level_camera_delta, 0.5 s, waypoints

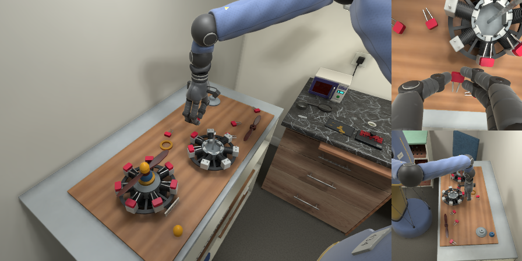R 27 561 710, -1 100 0, -56 0 -83, 18, tips 0 -22 176, 15 16 177, -15 22 178. Base. Camera 672, 3 66 75, 100 -4 0

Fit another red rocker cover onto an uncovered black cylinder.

R611492480500476500485t500508497i500496499m500491497 B500500500
